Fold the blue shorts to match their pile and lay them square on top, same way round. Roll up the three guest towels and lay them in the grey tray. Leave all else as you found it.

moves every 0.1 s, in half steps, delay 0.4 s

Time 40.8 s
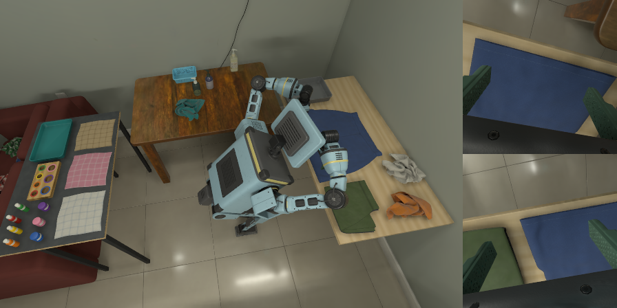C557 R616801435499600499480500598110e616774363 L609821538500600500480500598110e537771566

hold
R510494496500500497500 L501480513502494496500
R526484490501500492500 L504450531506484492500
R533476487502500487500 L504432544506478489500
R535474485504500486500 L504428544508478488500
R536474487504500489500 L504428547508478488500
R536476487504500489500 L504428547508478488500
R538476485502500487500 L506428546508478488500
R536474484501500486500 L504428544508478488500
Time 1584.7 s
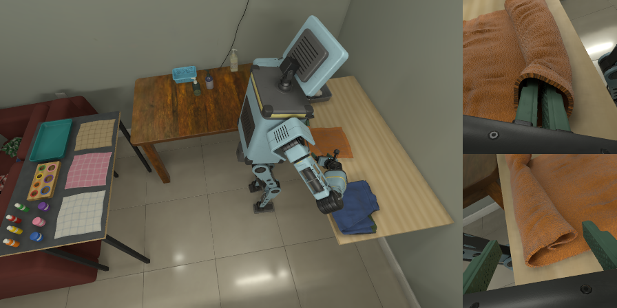C557 R633835469488552584598518503097e607773359 L625842522511551415411543514007e601751610

R496514520499494490500
R499516520
R499520517
R498522515497500500500
R498520510
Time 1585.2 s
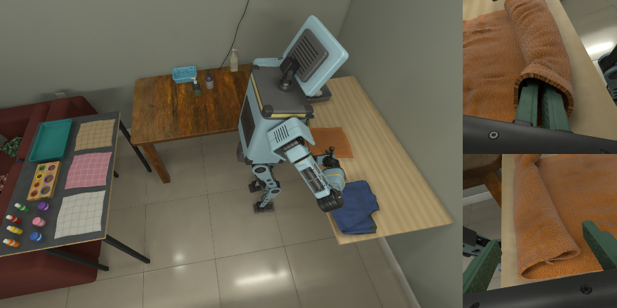C557 R632838475488553584599500514097e610777364 L625842522511551415411543514007e601751610

R498518507
R498520504
R500516503
R501510501
hold
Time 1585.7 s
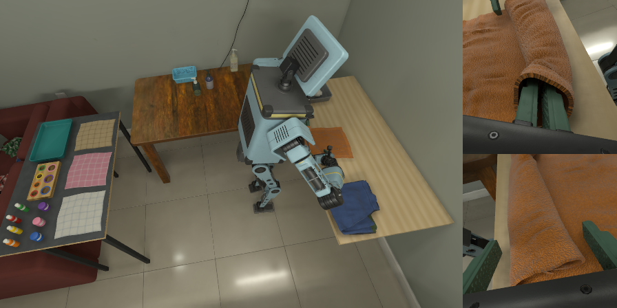C557 R631843478488554583599500514097e612780367 L625842522511551415411543514007e601751610

R500500500
hold
R500500500500500500487
hold
hold
hold
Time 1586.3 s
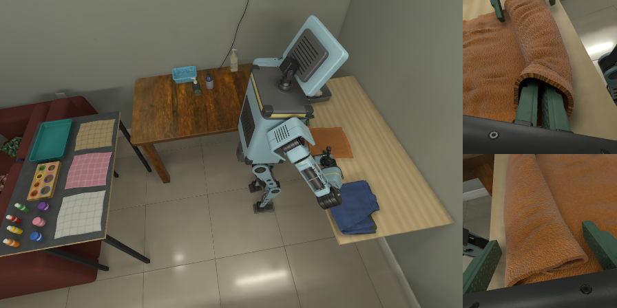C557 R631846479488554583599500514097e611782368 L625842522511551415411543514007e601751610

R500500500500500500490
R500500500500500500490
R500500500500500500497
hold
hold
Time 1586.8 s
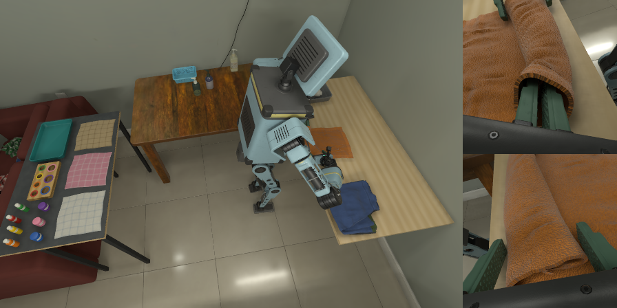C557 R631846479488554583599500514073e611782368 L625842522511551415411543514007e601751610

hold
R500500500500500500490
hold
R500500500500500500497
hold
R500500500500500500490
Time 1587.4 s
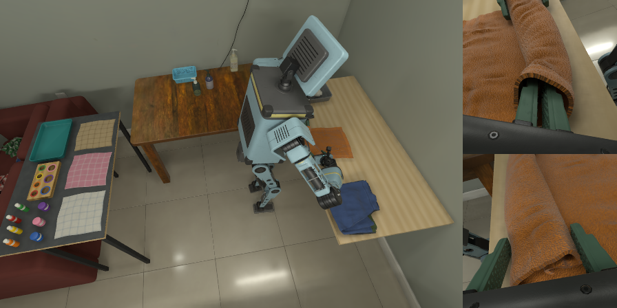C557 R631846479488554583599500514064e611782368 L625842522511551415411543514007e601751610

hold
R500500500500500500497
hold
R500500500500500500490
hold
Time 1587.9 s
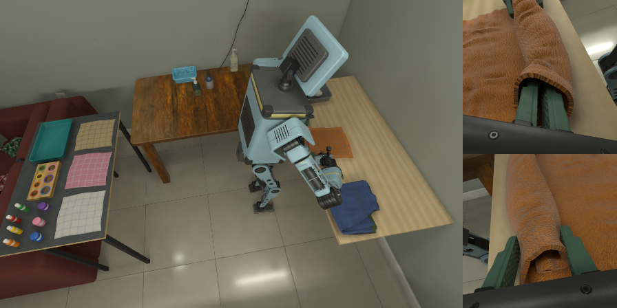C557 R631846479488554583599501514047e611782368 L625842522511551415411543514007e601751610

hold
hold
R500500500500500500490
R500500500500500500490
R500500500500500500497
hold
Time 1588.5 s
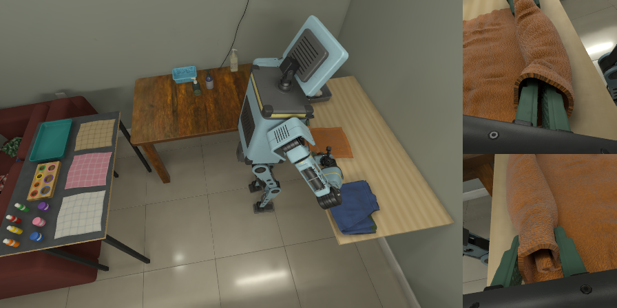C557 R631846479488554583599501514034e611782368 L625842522511551415411543514007e601751610

hold
hold
R501500499500500500490
R501500499500500500490
R500502500500500500490
R500502500500500500490
